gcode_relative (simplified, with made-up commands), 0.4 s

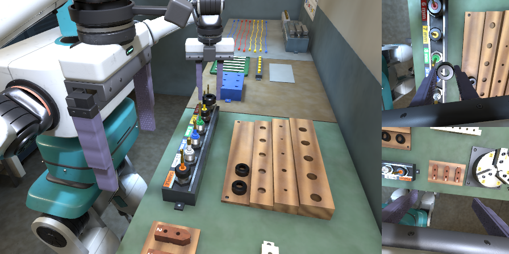R 307 -256 327, 0 0 -100, 0 -100 0, 128. L 345 173 199, 1 0 -100, 98 18 1, 42. Base. Camera 479 -535 581, -22 79 -57, 97 25 -2

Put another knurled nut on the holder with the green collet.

T2 G91 G1 X-25.9 Y5.9 Z1.5 A0.2 B-0.1 C6.8 S32.7
